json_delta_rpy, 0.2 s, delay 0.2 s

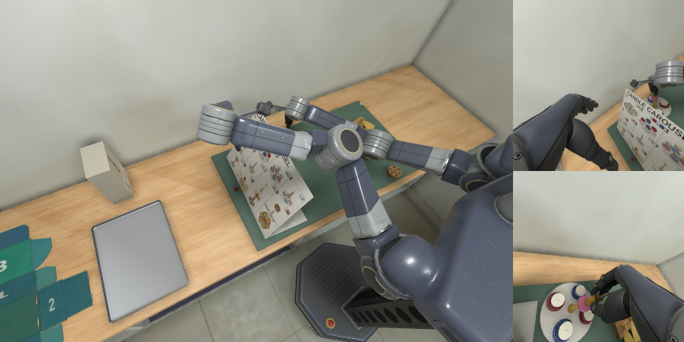R 678 -34 160, 0 0 -100, 66 -75 0, 8, tips 14 34 124, 24 58 126, 6 57 125, -10 43 56, -22 42 51. L 602 291 417, 2 -23 -97, -93 35 -10, 96, tips 15 12 123, 21 -106 124, 4 -106 125, -13 -107 122, -28 -104 102. Base. Camera 198 537 981, 39 -33 -86, -60 -80 4

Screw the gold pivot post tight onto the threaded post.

{"right": {"grip": 0.16, "thumb": {"thumb_x": 0.2, "thumb_y": -3.8, "thumb_z": 0.3}, "index": {"index_x": 0.2, "index_y": 3.5, "index_z": 0.3}, "middle": {"middle_x": 0.0, "middle_y": 3.1, "middle_z": 0.0}}}
